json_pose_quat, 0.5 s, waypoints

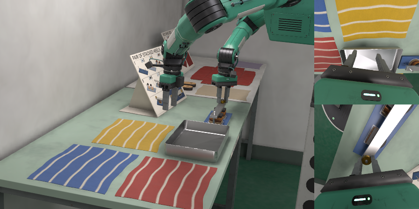R 338 -138 77, 0 -1 -100, 68 73 0, 27. L 421 334 150, 0 0 -100, -8 -100 0, 61. Base. Camera -164 1933 614, 36 -90 -26, -92 -38 6
{"right": {"position": [0.338, -0.138, 0.077], "rotation": [0.003, 0.366, 0.931, -0.003], "gripper": 0.027}, "left": {"position": [0.421, 0.334, 0.150], "rotation": [0.001, 0.999, -0.040, -0.001], "gripper": 0.061}, "base": [0.000, 0.000, 0.000]}

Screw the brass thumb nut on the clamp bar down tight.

{"right": {"position": [0.339, -0.137, 0.077], "rotation": [-0.001, -0.018, 1.000, 0.000], "gripper": 0.012}}
